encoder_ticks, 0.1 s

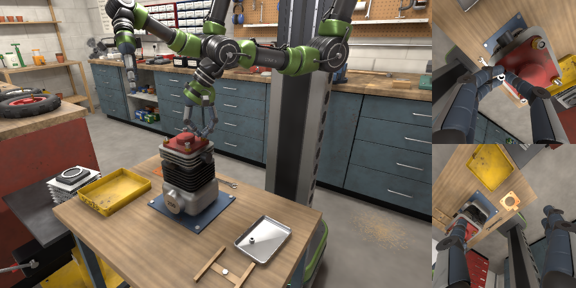R joints 23 15 107 41 -106 121, 535 -335 385, 0 0 -100, -59 -81 0, 126, tips 0 -75 146, 12 74 147, -12 74 147. L joints -32 10 92 7 -62 169, 514 -64 257, 0 0 -100, 74 -67 0, 0, tips 0 9 145, 12 -8 146, -12 -9 146. Torso joints 829. Base. Camera 1027 395 549, -71 -56 -44, -61 79 -4
2304,2219,3269,2509,840,3424,126,0,-75,146,12,74,147,-12,74,147,1683,2161,3094,2128,1341,3969,0,0,9,145,12,-8,146,-12,-9,146,829,0,0,2048

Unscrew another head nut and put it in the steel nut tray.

2305,2218,3270,2510,840,3424,126,0,-75,146,12,74,147,-12,74,147,1685,2162,3094,2153,1334,3924,0,0,10,145,12,-8,146,-12,-9,146,829,0,0,2048
